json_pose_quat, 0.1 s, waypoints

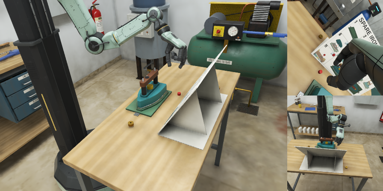R 624 -2 977, -9 -22 -97, 97 -25 -3, 22, tips 20 28 148, 20 84 150, 8 53 89, -14 48 80. Base. Camera 693 -1002 1433, -20 82 -54, 98 20 -7
{"arm": {"position": [0.624, -0.002, 0.977], "rotation": [0.060, 0.783, 0.611, -0.102], "gripper": 0.022, "thumb": [0.020, 0.028, 0.148], "index": [0.020, 0.084, 0.150], "middle": [0.008, 0.053, 0.089], "ring": [-0.014, 0.048, 0.080]}, "base": [0.000, 0.000, 0.000]}

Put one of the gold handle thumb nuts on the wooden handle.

{"arm": {"position": [0.624, -0.003, 0.977], "rotation": [0.056, 0.784, 0.610, -0.100], "thumb": [0.020, 0.027, 0.148], "index": [0.020, 0.085, 0.150], "middle": [0.007, 0.053, 0.090]}, "base": [0.016, 0.000, 0.001]}
